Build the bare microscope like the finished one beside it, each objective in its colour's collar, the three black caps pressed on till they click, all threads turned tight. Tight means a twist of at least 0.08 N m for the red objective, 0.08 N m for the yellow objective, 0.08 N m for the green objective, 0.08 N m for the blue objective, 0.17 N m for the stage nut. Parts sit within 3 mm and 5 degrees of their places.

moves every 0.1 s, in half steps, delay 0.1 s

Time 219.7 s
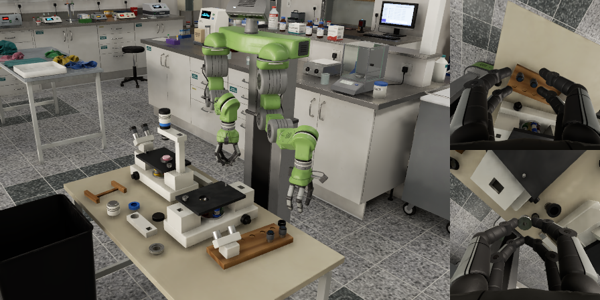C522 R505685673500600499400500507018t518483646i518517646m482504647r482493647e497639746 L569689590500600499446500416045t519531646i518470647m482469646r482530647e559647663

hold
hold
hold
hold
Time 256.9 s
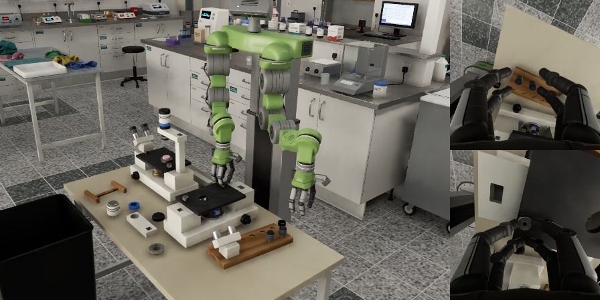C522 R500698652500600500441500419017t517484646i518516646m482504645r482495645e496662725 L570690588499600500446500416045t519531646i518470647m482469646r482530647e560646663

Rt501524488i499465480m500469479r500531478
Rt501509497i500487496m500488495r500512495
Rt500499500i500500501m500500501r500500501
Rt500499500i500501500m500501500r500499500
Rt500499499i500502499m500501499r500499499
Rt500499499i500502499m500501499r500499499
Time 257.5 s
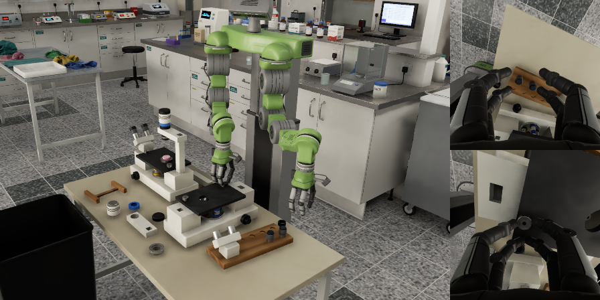C522 R500698652500600500441500419021t517481646i518518647m482507646r482493647e496662725 L570690588499600500446500416045t519531646i518470647m482469646r482530647e560646663

Rt501495500i500505500m500507500r500493500
R502498504t501490500i500508500m500516500r500484500
Rt501492501i500506500m500516501r500484501
Rt501498501i500502500
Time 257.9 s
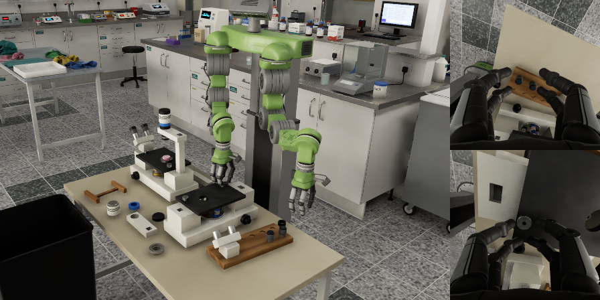C522 R500698652500600500441500419032t518475646i518523647m482514646r482486646e496662725 L570690588499600500446500416045t519531646i518470647m482469646r482530647e560646663

Rt501502500
Rt500503500
Rt500502500
Rm500501500r500499500
hold
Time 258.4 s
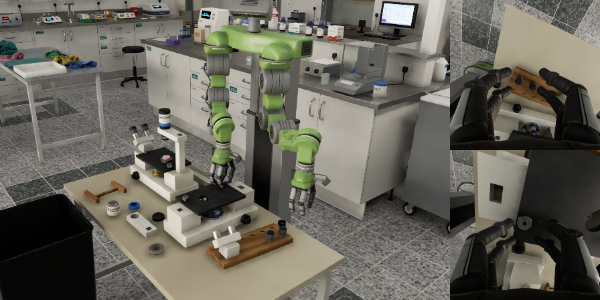C522 R500698652500600500441500419035t518475647i518525646m482525646r482475647e496662725 L570690588499600500446500416045t519531646i518470647m482469646r482530647e560646662

R500496504
R500480504
R497462503498498501500t500497500i500503500m500503500r500497500
R485444500498480501500t500492500i500509500m500509500r500491500
R468438501500458500500t500491500i500510500m500510500r500490500
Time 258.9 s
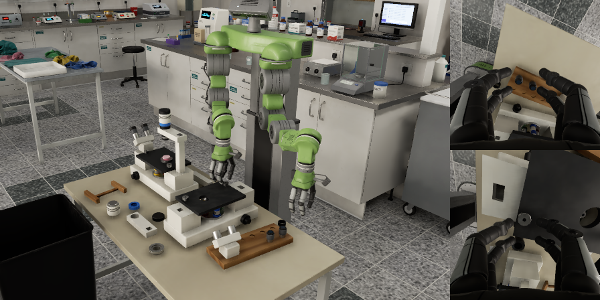C522 R499693652500600500442499418038t518473647i518527647m482527646r482473647e496660725 L570690588499600500446500416045t519531646i518470647m482469646r482530647e560646662

R436440498502438499500
R407450498502424499500t500497500
R388468496500420500500
R386486496498422501500
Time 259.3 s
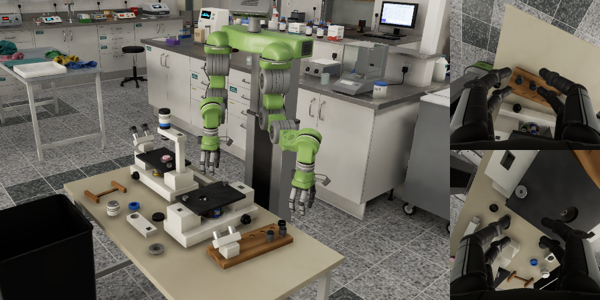C522 R484682652500600500484500401054t518465647i518535646m482535646r482465647e490648724 L570690588499600500446500416045t519531646i518470647m482469646r482530647e560646662

R403494500498434501500
R427496502500450500500
R460498503501472502500
hold
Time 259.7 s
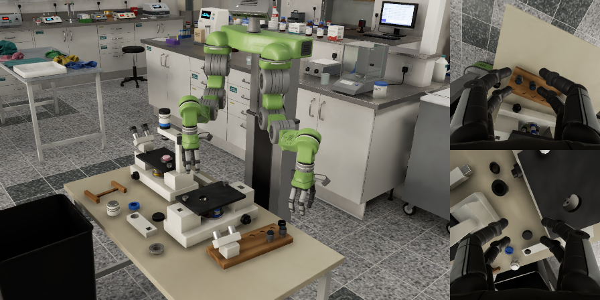C522 R466681651501600500527500404054t518465647i518535646m482535646r482465647e481643723 L570690588500600500446500416045t519531646i518470647m482469646r482530647e560646662

hold
hold
hold
hold
B503505500
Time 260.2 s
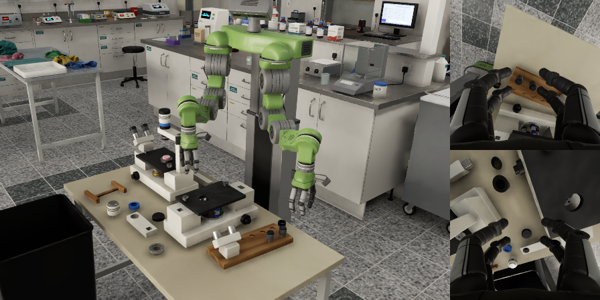C522 R466681651500600500528500404054t518465647i518535646m482535646r482465647e481643723 L570690588499600500446500416045t519531646i518470647m482469646r482530647e560646663

B508513500
B515524500
B520533500
B525542500
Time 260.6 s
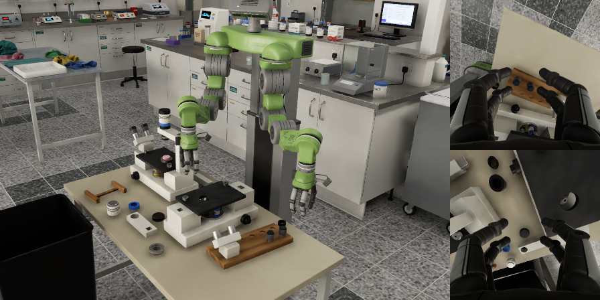C522 R466681647500600500528500404054t518465647i518535646m482535646r482465647e481643717 L571689584500600500446499416045t519531646i518470647m482469646r482530647e560646657

B529548500
B533553500
B534555499
B534556499
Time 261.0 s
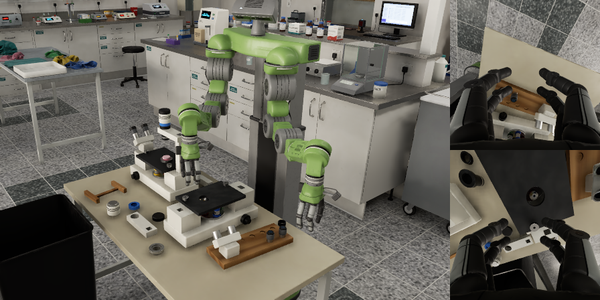C522 R469681623500600500528500404054t518465647i518535646m482535646r482465647e484643695 L573690560499600500446500416045t519531646i518470647m482469646r482530647e563646635

B533555500
B532552500
B529547500
B524540500
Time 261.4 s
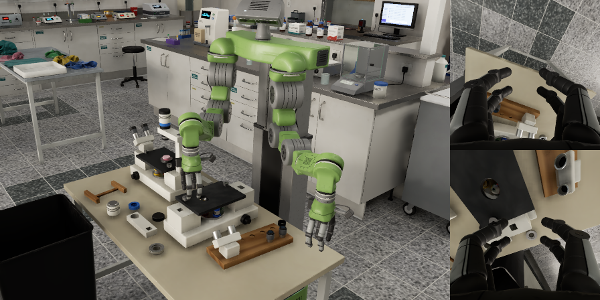C522 R471681597500600500528500404054t518465647i518535646m482535646r482465647e487643669 L576690534499600500446500416045t519531646i518470647m482469646r482530647e566646608

B520533500
B514523500
B508513500
hold
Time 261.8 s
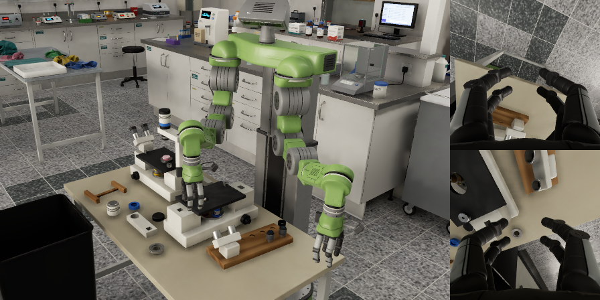C522 R473682580500600500528501404054t518465647i518535646m482535646r482465647e488643653 L578691517499600500446500416045t519531646i518470647m482469646r482530647e567646592

hold
hold
hold
hold
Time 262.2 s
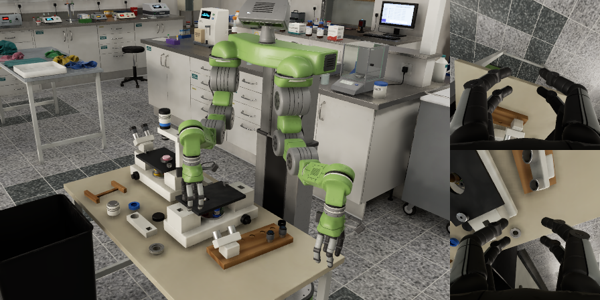C522 R473681580500600500528500404054t518465647i518535646m482535646r482465647e489643652 L578690517500600500446500416045t519531646i518470647m482469646r482530647e567646591

hold
hold
hold
hold
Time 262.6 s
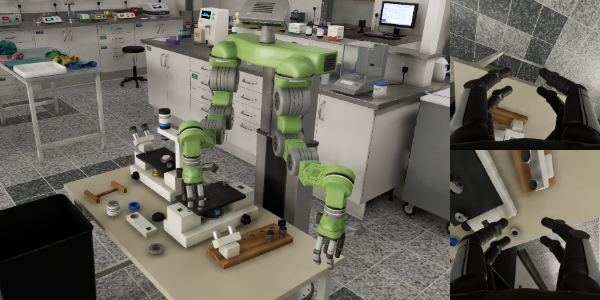C522 R473681579500600500528500404054t518465647i518535646m482535646r482465647e489643651 L578691516499600500446500416045t519531646i518470647m482469646r482530647e568646591

hold
R479520503500480500500e489504500
R456544505500458500500e479510503
R435568507500438500500e473518508
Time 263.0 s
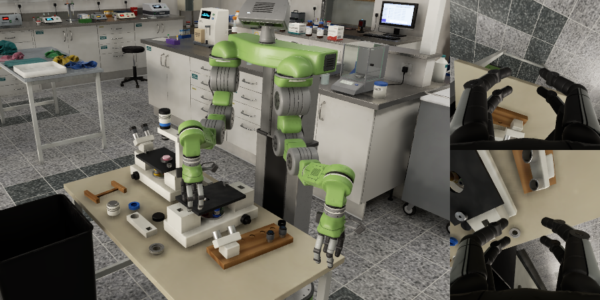C522 R472682579500600500532500405054t518465647i518535646m482535646r482465647e488643651 L578690517499600500446500416045t519531646i518470647m482469646r482530647e568646591

R425578510499428498500
R422584511499422498500
R420586512498420501500
R423588513496420502500
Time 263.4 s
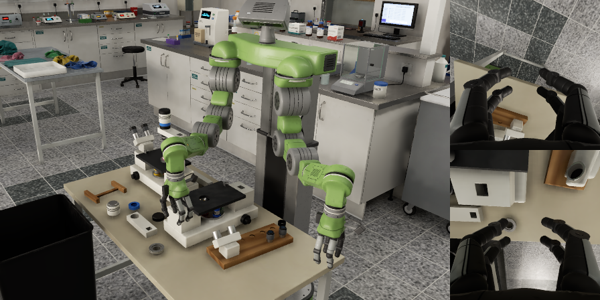C522 R457698581501600501573500431054t518465647i518535646m482535646r482465647e481647653 L578690517500600500446500416045t519531646i518470647m482469646r482530647e568646591

R428586515498424501500
R440572514498434501500
R455556512498450501500
R475532507498472501500
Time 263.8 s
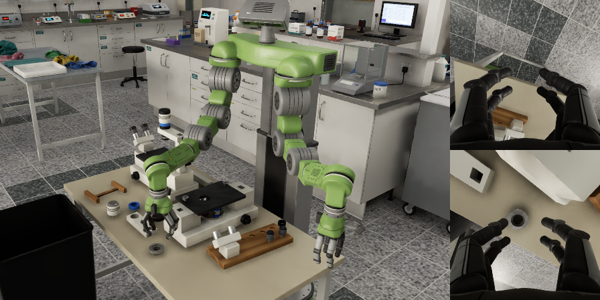C522 R443715583501600501597499477054t518465647i518535646m482535646r482464647e474650653 L578690517499600500446500416045t519531646i518470647m482469646r482530647e568646591

R491510504
R499498503499498503500
hold
hold
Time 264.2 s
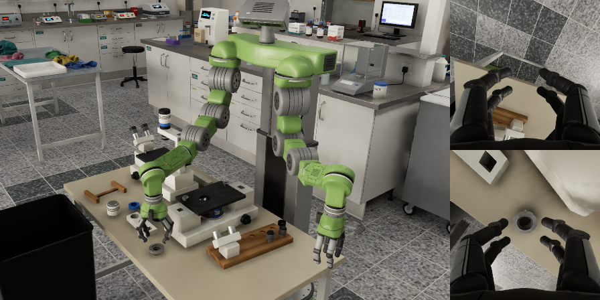C522 R439720584500600500599500490054t518465647i518535646m482535646r482464647e473650653 L578690517499600500446500416045t519531646i518470647m482469646r482530647e568646591

hold
hold
R501498502
hold
R501498502
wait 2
R501520502e499516498
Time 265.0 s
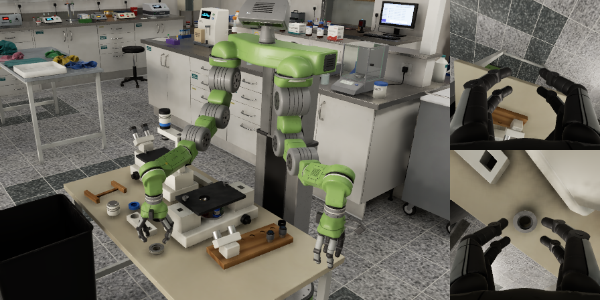C522 R439720583500600500599500490054t518465647i518535646m482535646r482464647e473650653 L578690517499600500446500416045t519531646i518470647m482469646r482530647e568646591

R501542502
R502554504
R501546502
R502532504
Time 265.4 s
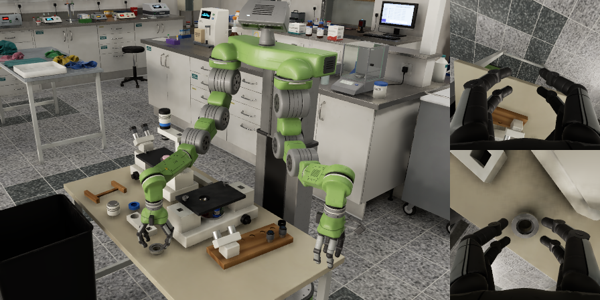C522 R439725583500600500599500490054t518465647i518535646m482535646r482464647e473653652 L578690517500600500446500416045t519531646i518470647m482469646r482530647e568647591

hold
hold
Rt500503500i500497500m500498500r500503500
Rt500505500i500495500m500495500r500505500
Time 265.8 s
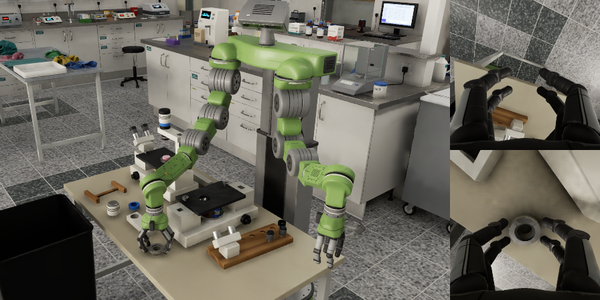C522 R439731583500600500599500490054t518465647i518535646m482535646r482465647e473654652 L578690517499600500446500416045t519531646i518470647m482469646r482530647e568647591

Rt500505500r500505500
Rt500505500i500495500m500495500r500505500
Rt500505500i500495500m500495500r500505500
Rt500505500i500495500m500495500r500505500
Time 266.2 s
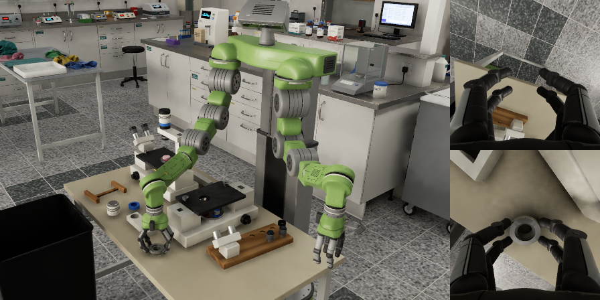C522 R439731583500600500599500490044t518470647i518531647m482531646r482469647e473654652 L578690517499600500446500416045t519531646i518470647m482469646r482530647e568647591

Rt500500499i500495500m500501500r500505500
Rt500499500i500499500m500501500r500502500
Rt500510498i500488497m500487497r500512497
Rt500520494i500476492m500474492r500524491
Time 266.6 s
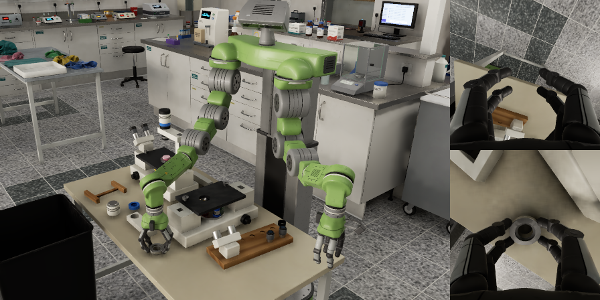C522 R439731583500600500599500490040t518471647i518527647m482531647r482473647e473654652 L578690517499600500446500416045t519531646i518470647m482469646r482530647e568647591

Rt500525491i500467486m500466487r500533486
hold
Rt499521492
Rr500531487
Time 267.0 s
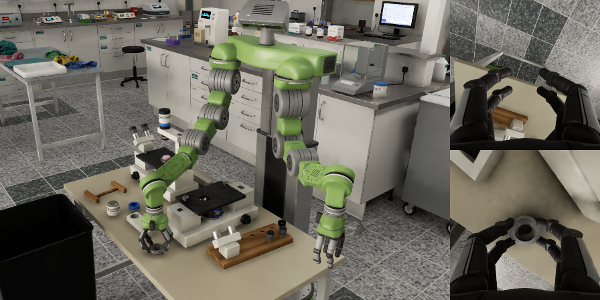C522 R439731583500600500599500490032t520477646i518525646m482526646r482476646e473654652 L578690517499600500446500416045t519531646i518470647m482469646r482530647e568647591

hold
R502496504
R502484504
R499468503
R497446503500504500500
R494426505500510500500
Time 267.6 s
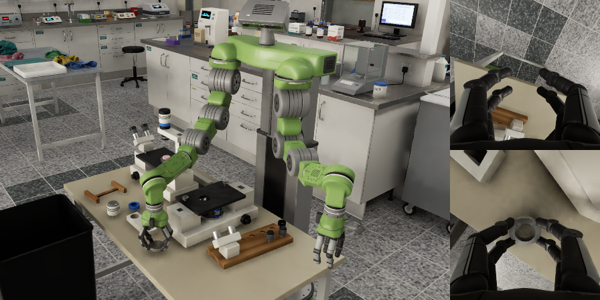C522 R439728583500600500599500490032t520477646i518525646m482526646r482476646e473654652 L578690516500600500446500416045t519531646i518470647m482469646r482530647e568647591

R487402506500516500500
R481384506500520500500
R477374508500524500500
R477376508500524500500
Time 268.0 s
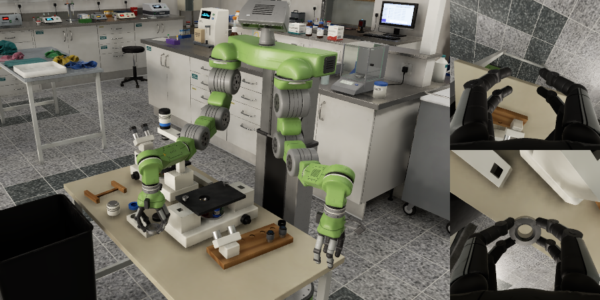C522 R437706584500600500598500478032t520477646i518525646m482526646r482476646e472649653 L578690517499600500446500416045t519531646i518470647m482469646r482530647e568647591

R478394505502518499500
R485418505502512499500
R491452504
R497480503
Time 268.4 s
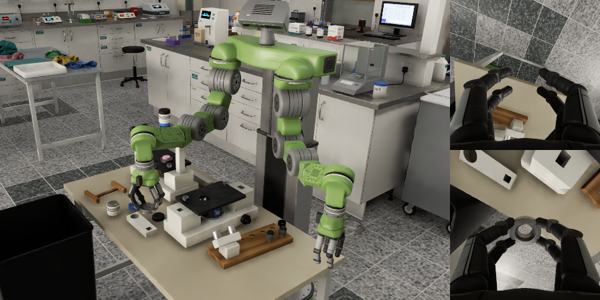C522 R433687584500600500594500467032t520477646i518525646m482526646r482476646e469639652 L578690517499600500446500416045t519531646i518470647m482469646r482530647e568647591

hold
hold
Rt498520492i501469487m501470488r501531487
Ri501469487m501470488r501531487 B493501500
Ri501469487m501469488r501531487 B482504500
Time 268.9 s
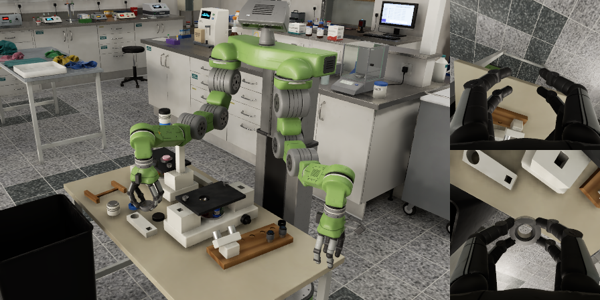C522 R432686585500600500594500467032t520477646i518525646m482526646r482476646e469637652 L578690517499600500446500416045t519531646i518470647m482469646r482530647e568647591

Ri501469487m501469488r501531487 B468507500
Ri502469487m502469488r502531487 B457509500
Ri502469487m502469488r502531487 B446511500
Ri502469487m502469488r502531487 B439513500
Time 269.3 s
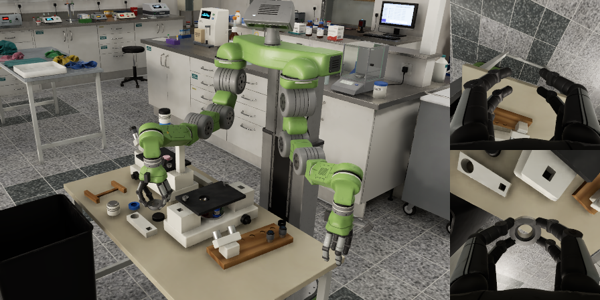C522 R442687589500600500594500467032t520477646i518525646m482526646r482476646e480638657 L587690521500600500446500416045t519531646i518470647m482469646r482530647e578647596

Ri502469487m502469488r502531487 B435514500
Ri502469487m502469488r502531487 B434513501
Ri502469487m502469488r502531487 B437513501
Ri502469486m502469487r502531486 B442512500
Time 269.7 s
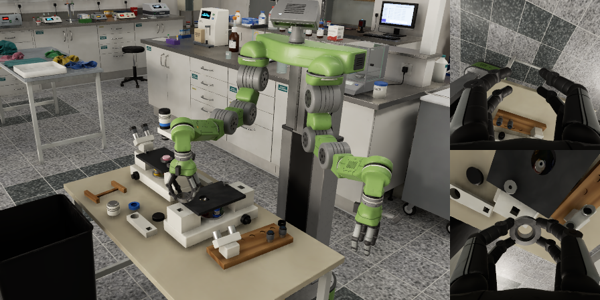C522 R467686601500600500594500467032t520477646i518525646m482526646r482476646e503637668 L613690533499600500446500416045t519531646i518470647m482469646r482530647e602647607

Ri502469486m502469487r502531486 B449511500
Ri502469487m502469488r502531487 B459508500
Ri502469487m502470488r502531487 B471506500
Ri502469487m502470488r502531487 B484503500
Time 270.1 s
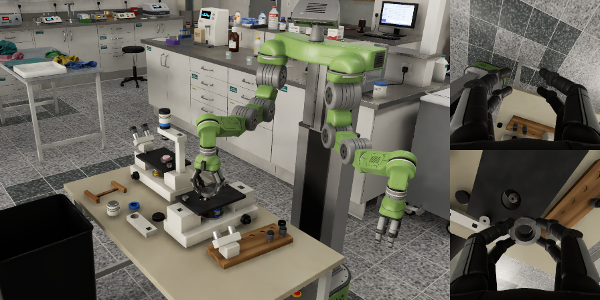C522 R487686611499600500594501467032t520477646i518525646m482526646r482476646e523637678 L633690543499600500446500416045t519531646i518470647m482469646r482530647e622647617

Ri502469487m502470488r502531487
Ri502469487m502470488r502531487
Ri502469487m502470488r502531487
Ri502469487m502470488r502531487
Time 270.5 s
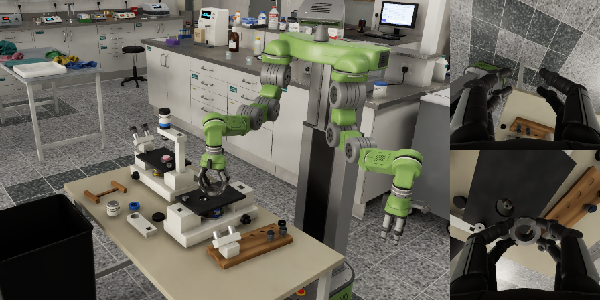C522 R490686613500600500594500467032t520477646i518525646m482526646r482476646e526637680 L636690545499600500446500416045t519531646i518470647m482469646r482530647e625647619

Ri502469487m502470488r502531487
Ri502469487m502470488r502531487
Ri502469487m502470488r502531487
Ri502469487m503470488r502531487
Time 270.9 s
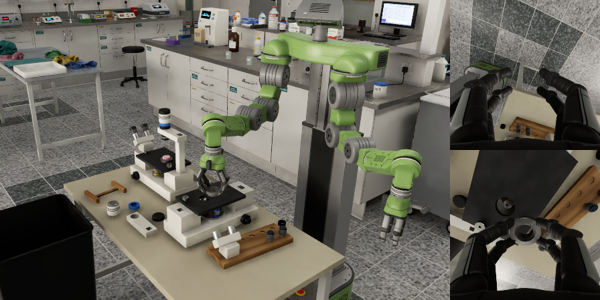C522 R490686612500600500594500467032t520477646i518525646m482526646r482476646e527637680 L636690545499600500446500416045t519531646i518470647m482469646r482530647e625647619

Ri503469487m503470488r503531487
Ri503469487m503470488r503531487
R498498505i503469487m503470488r503531487
R481500517500502500500i503469487m503470488r503531487
